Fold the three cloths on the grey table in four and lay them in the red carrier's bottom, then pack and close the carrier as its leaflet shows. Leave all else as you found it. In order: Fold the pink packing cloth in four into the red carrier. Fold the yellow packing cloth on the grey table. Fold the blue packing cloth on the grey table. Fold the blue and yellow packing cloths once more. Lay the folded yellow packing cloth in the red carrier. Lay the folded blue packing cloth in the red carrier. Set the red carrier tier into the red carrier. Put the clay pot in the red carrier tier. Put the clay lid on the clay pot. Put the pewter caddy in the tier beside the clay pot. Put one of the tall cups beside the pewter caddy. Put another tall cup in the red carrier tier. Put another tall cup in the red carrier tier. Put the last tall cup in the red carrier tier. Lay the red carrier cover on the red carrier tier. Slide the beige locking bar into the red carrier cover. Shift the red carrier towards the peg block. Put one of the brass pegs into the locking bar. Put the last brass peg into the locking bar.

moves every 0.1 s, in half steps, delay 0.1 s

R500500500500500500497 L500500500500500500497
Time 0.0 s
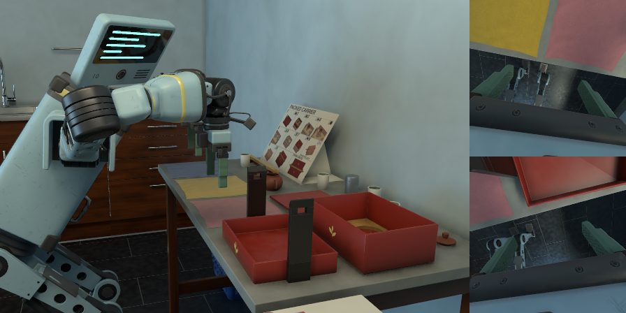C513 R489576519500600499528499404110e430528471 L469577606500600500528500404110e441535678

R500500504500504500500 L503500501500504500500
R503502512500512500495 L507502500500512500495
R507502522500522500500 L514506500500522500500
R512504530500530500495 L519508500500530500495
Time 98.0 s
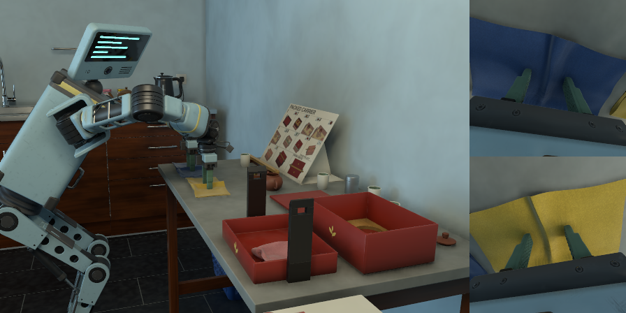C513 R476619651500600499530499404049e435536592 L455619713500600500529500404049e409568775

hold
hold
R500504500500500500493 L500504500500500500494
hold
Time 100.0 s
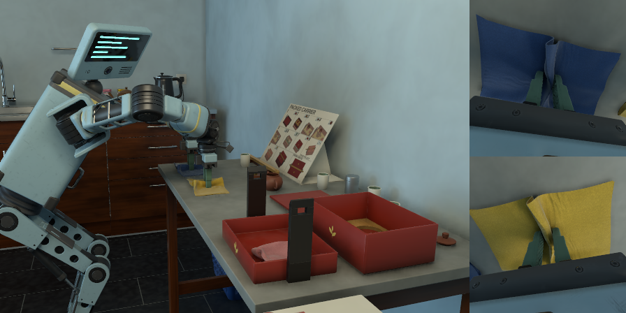C513 R476619651500600499530499404018e435536592 L455619713500600500529500404017e409568775

R502504499501500502494 L500504500500498500494
hold
R500504500500500500500
hold
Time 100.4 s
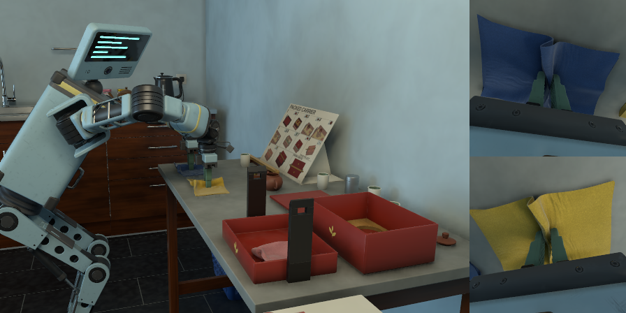C513 R476619651499600500530500405013e435536592 L455619713500600500530500405012e408568775

R500504500500500500495 L500504500501500502496
hold
hold
L501504502
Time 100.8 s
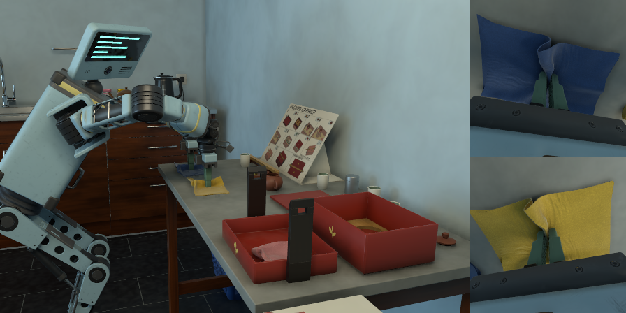C513 R476619651500600500530500405007e435536592 L455619713499600500530500405006e409568775

L501504502500500500495
hold
hold
hold
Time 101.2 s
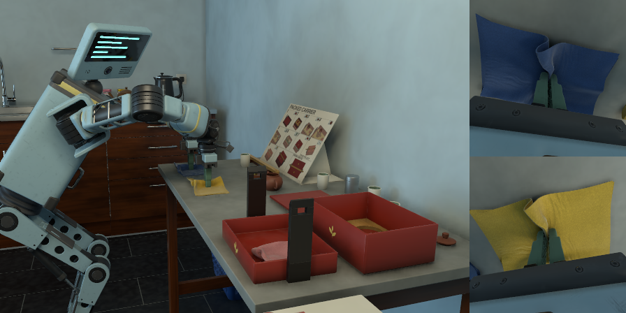C513 R476619651500600500530500405007e435536592 L455619713500600500530500405003e409568775

hold
hold
hold
hold
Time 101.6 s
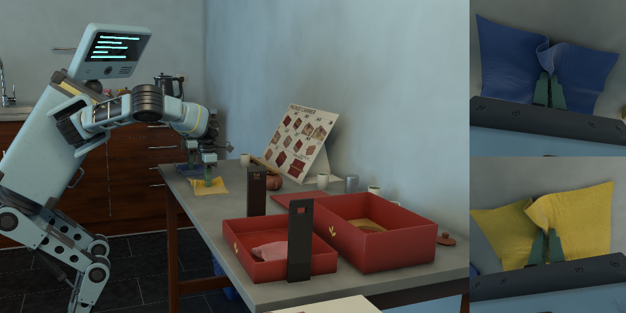C513 R476619651500600500530500405007e435536592 L455619713500600500530500405003e409568775

hold
hold
hold
hold
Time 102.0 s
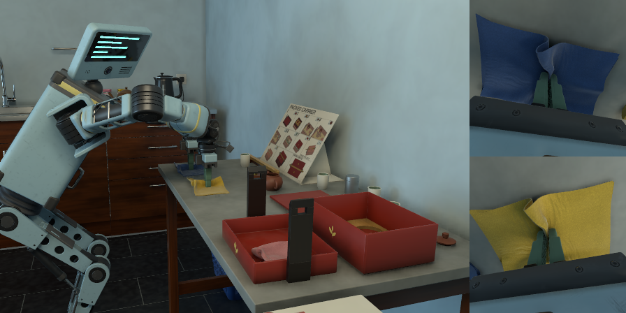C513 R476619651500600500530500405007e435536592 L455619713500600500530500405003e409568775

hold
hold
hold
hold
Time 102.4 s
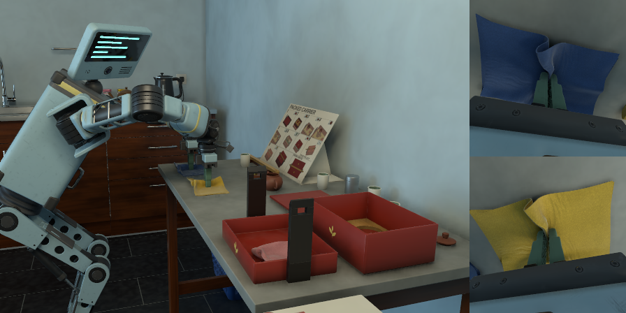C513 R476619651500600500530500405007e435536592 L455619713500600500530500405003e409568775

hold
hold
hold
hold
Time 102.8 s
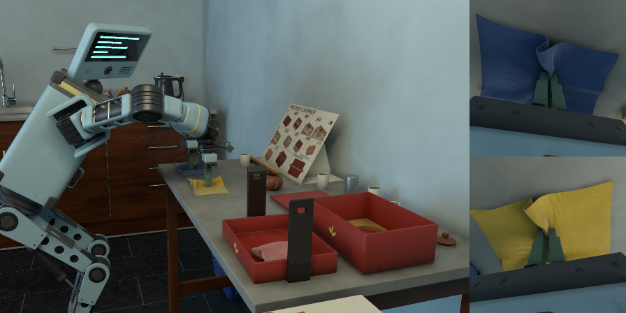C513 R476619651500600500530500405007e435536592 L455619713500600500530500405003e409568775

hold
hold
hold
hold
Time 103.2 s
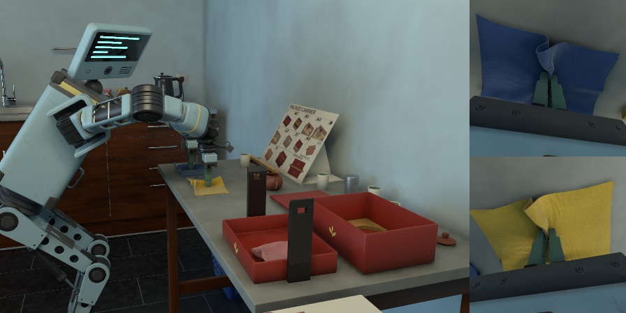C513 R476619651500600500530500405007e435536592 L455619713500600500530500405003e409568775

hold
hold
hold
hold
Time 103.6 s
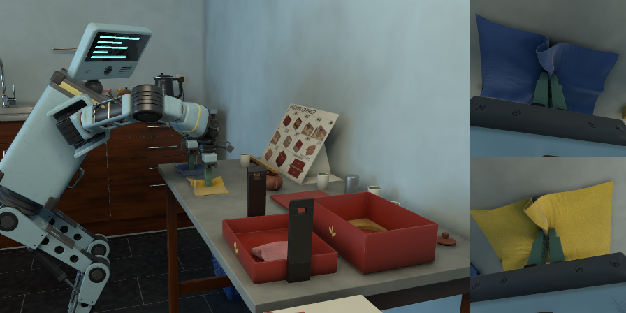C513 R476619651500600500530500405007e435536592 L455619713500600500530500405003e409568775

hold
hold
hold
hold
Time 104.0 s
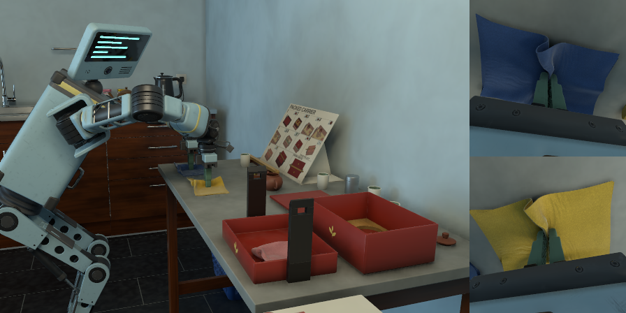C513 R476619651500600500530500405007e435536592 L455619713500600500530500405003e409568775

hold
hold
hold
hold
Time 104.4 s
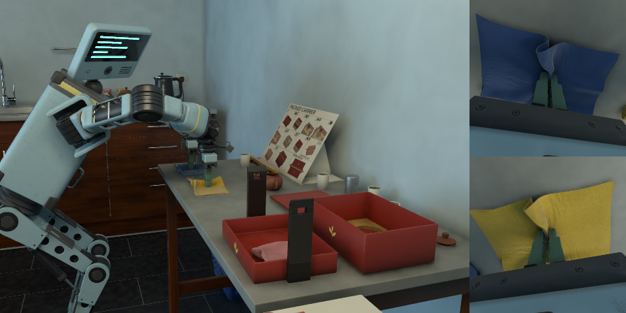C513 R476619651500600500530500405007e435536592 L455619713500600500530500405003e409568775

hold
hold
hold
hold
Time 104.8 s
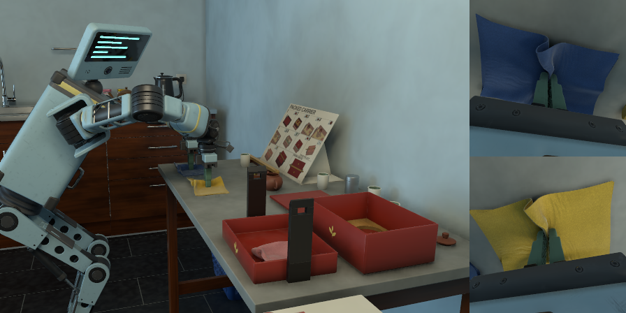C513 R476619651500600500530500405007e435536592 L455619713500600500530500405003e409568775

hold
hold
hold
hold
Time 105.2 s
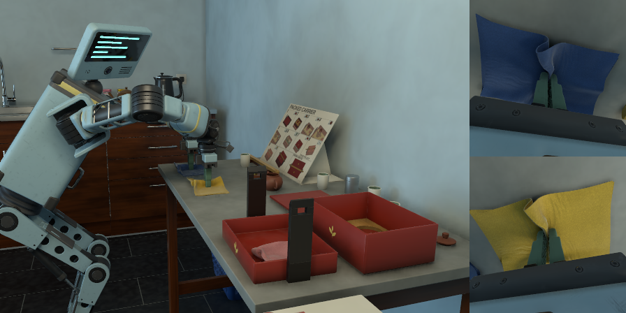C513 R476619651500600500530500405007e435536592 L455619713500600500530500405003e409568775

hold
hold
hold
hold
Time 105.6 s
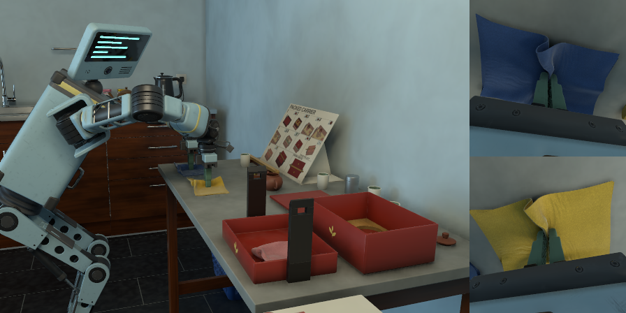C513 R476619651500600500530500405007e435536592 L455619713500600500530500405003e409568775

hold
hold
hold
hold
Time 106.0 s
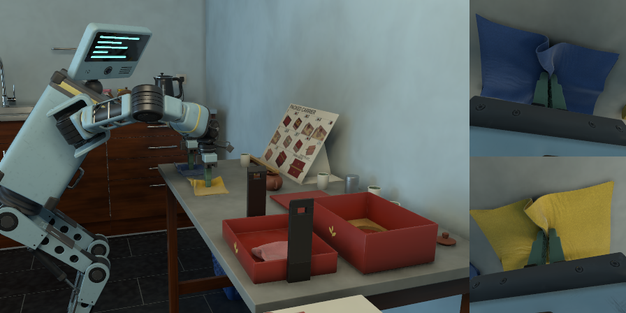C513 R476619651500600500530500405007e435536592 L455619713500600500530500405003e409568775

R500498500 L501498502
R500490500 L501490502
R500480500500500500495 L500478500
R500470500 L499470498
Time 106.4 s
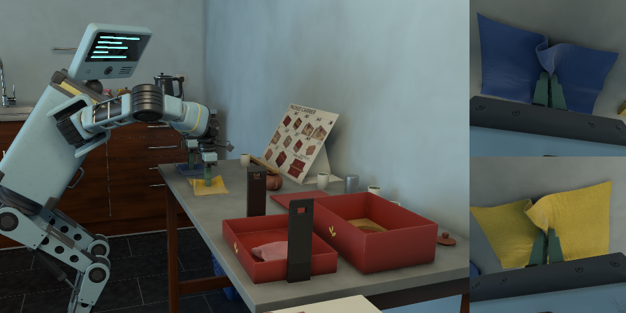C513 R476618651499600500530500405005e434535592 L455618713499600500530500405003e409568775

R499468498 L499468498
R499468498 L500468500
R499466498 L500466500
R497464499e493494493 L497466499
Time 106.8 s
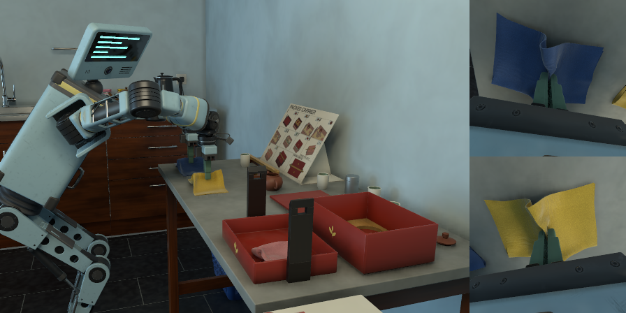C513 R476611651499600500530500405003e433533591 L455611713500600500530500405003e409564775

R496462498 L496464500e499474503
R495462496 L496460500
R495460496 L496458500
R495458496 L494458499
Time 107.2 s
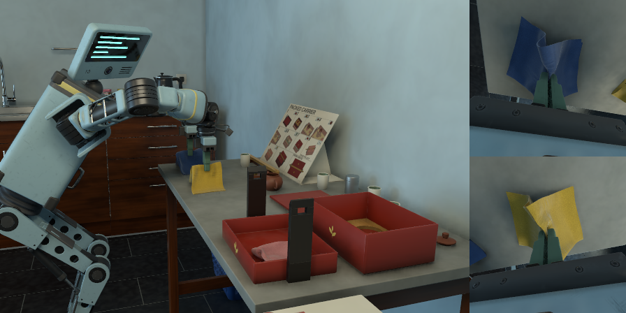C513 R475602650499600500530500405003e431530589 L454602713499600500530500405003e409559775

R494456494 L494456499
R493456493 L493454500
R493456493 L494454502e495462503
R494458494 L494458502e496454500
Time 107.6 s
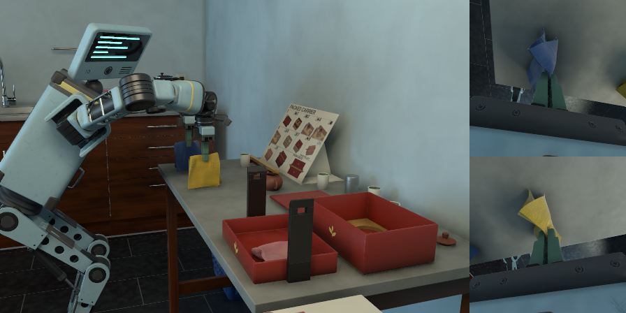C513 R474593649500600500530500405003e428527587 L453593713499600500530500405003e409555775

R495464496 L496466500e496466500
R497476495 L497476499e497480499
R499486498 L500486500
hold
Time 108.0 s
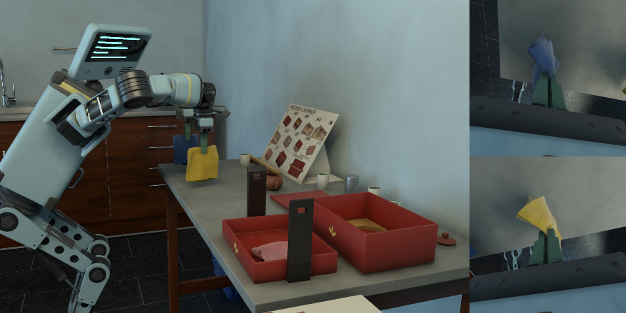C513 R473586648500600500530500405003e426525586 L452586713500600500530500405003e408547775

hold
hold
hold
hold
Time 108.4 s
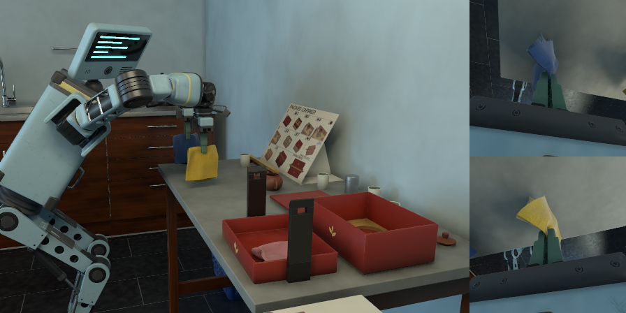C513 R473586648499600500530500405003e426524586 L452586713499600500530500405003e408547775

hold
hold
hold
hold
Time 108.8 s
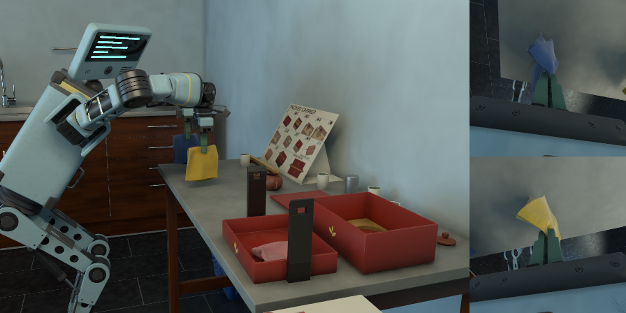C513 R473586648499600500530500405003e426524586 L452586713499600500530500405003e408547775

hold
hold
hold
hold
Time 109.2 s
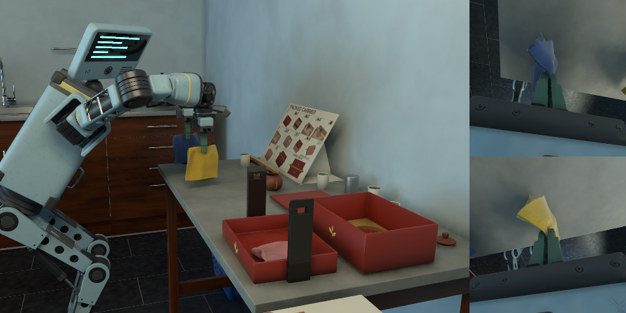C513 R473586648499600500530500405003e426524586 L452586713499600500530500405003e408547775

hold
hold
hold
hold
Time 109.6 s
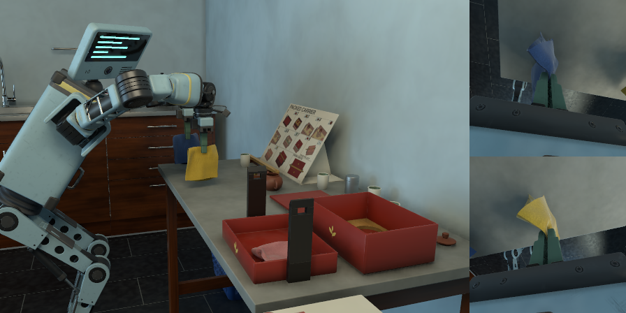C513 R473586648499600500530500405003e426524586 L452586713499600500530500405003e408547775

hold
hold
hold
hold
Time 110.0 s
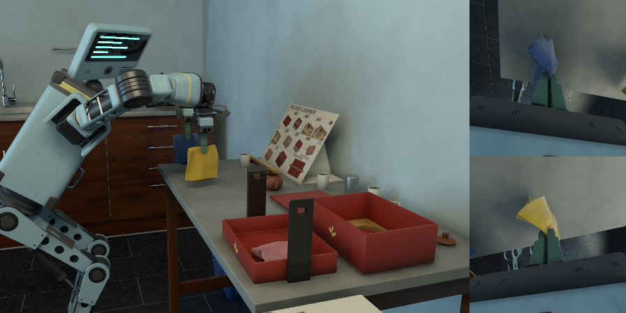C513 R473586648499600500530500405003e426524586 L452586713499600500530500405003e408547775

hold
R497498499500494500500 L497498499500508500500
R493496497500486500500 L496496500500514500500
R491494496500480500500 L493494500499522498500
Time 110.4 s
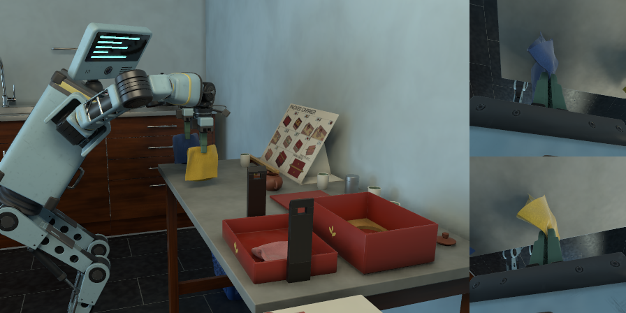C513 R473586648499600500533500406003e426524586 L452586713499600500526500403003e408547775

R488492496500474500500 L493494500499526498500
R485490495500470500500 L493492500500530500500
R485492495500470500500 L493492500501530502500e495486503
R485492495500470500500 L492492498500530500500e493474504
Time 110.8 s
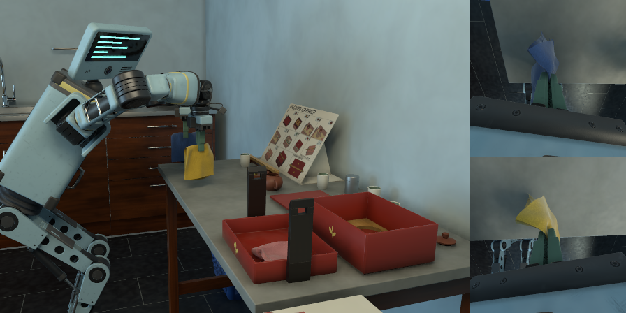C513 R470584647500600500551500414003e424525584 L450584713500600500507500400003e408547776

R486492497500470500500 L492492498500530500500e493482507
R486492497500470500500 L491494501498530501500e498492504
R485492495498470501500 L491492501500530500500
R487492494499470498500 L492492498500530500500
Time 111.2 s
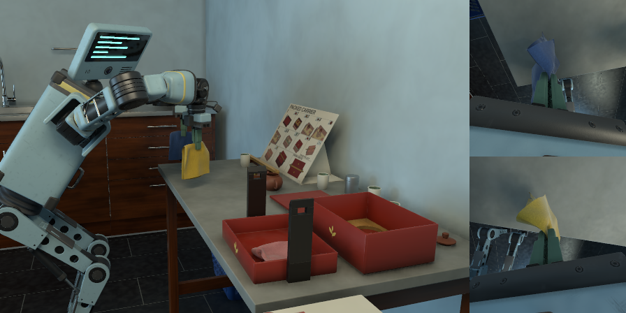C513 R467582646500600500569500427003e423525582 L448582713500600500484500401003e406543777

R487492494500470500500 L492494498500530500500
R485492495500470500500 L492494498500530500500
R486492497500470500500 L491492501500530500500
R486492497500470500500e496510490 L491492501500530500500e495486503
